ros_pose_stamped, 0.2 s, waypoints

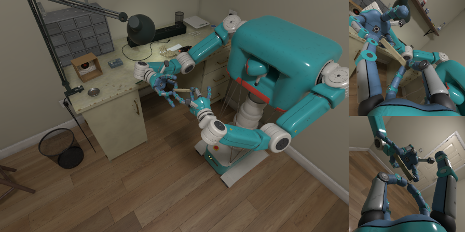R 557 -97 1010, -20 98 0, 98 20 4, 6, tips 0 -9 110, 75 0 122, 0 10 112, -80 0 120. L 498 -50 1020, -31 -95 0, -4 1 100, 4, tips 0 8 123, 75 0 122, 0 -10 122, -76 0 122. Camera 881 372 1540, -37 -52 -77, -82 57 1
right_pose: {position: {x: 0.5573, y: -0.0967, z: 1.0095}, orientation: {x: -0.436, y: -0.555, z: -0.461, w: 0.538}}
right_gripper: {position: 0.0056}
right_thumb: {thumb_x: 0.0000, thumb_y: -0.0091, thumb_z: 0.1102}
right_index: {index_x: 0.0750, index_y: 0.0000, index_z: 0.1219}
right_middle: {middle_x: 0.0000, middle_y: 0.0099, middle_z: 0.1116}
right_ring: {ring_x: -0.0804, ring_y: 0.0000, ring_z: 0.1204}
left_pose: {position: {x: 0.4978, y: -0.0499, z: 1.0201}, orientation: {x: 0.697, y: -0.126, z: -0.095, w: 0.700}}
left_gripper: {position: 0.0042}
left_thumb: {thumb_x: 0.0000, thumb_y: 0.0080, thumb_z: 0.1230}
left_index: {index_x: 0.0750, index_y: 0.0000, index_z: 0.1217}
left_middle: {middle_x: 0.0000, middle_y: -0.0095, middle_z: 0.1222}
left_ring: {ring_x: -0.0756, ring_y: 0.0000, ring_z: 0.1220}

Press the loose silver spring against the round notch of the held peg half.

right_pose: {position: {x: 0.5540, y: -0.0947, z: 1.0095}, orientation: {x: -0.438, y: -0.553, z: -0.463, w: 0.537}}
right_gripper: {position: 0.0000}
right_thumb: {thumb_x: 0.0000, thumb_y: -0.0016, thumb_z: 0.1041}
right_index: {index_x: 0.0760, index_y: 0.0000, index_z: 0.1219}
right_middle: {middle_x: 0.0000, middle_y: -0.0048, middle_z: 0.0990}
right_ring: {ring_x: -0.0843, ring_y: 0.0000, ring_z: 0.1176}
left_pose: {position: {x: 0.4982, y: -0.0515, z: 1.0200}, orientation: {x: 0.695, y: -0.125, z: -0.091, w: 0.702}}
left_gripper: {position: 0.0000}
left_thumb: {thumb_x: 0.0000, thumb_y: -0.0098, thumb_z: 0.1112}
left_index: {index_x: 0.0751, index_y: 0.0000, index_z: 0.1216}
left_middle: {middle_x: 0.0000, middle_y: 0.0146, middle_z: 0.1051}
left_ring: {ring_x: -0.0755, ring_y: 0.0000, ring_z: 0.1221}
